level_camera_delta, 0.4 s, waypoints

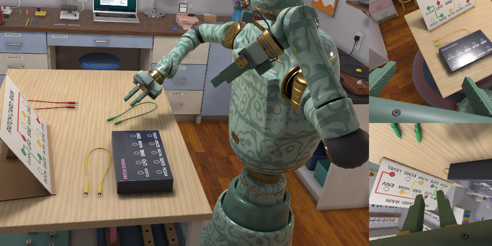R -134 691 1412, -60 45 -66, 79 41 -45, 21. L 133 375 929, -68 73 7, 37 26 89, 110. Base. Camera 1604, 5 48 88, 99 -10 0

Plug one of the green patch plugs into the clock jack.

R480543526513518450500 L500500500500500500500 B500500500
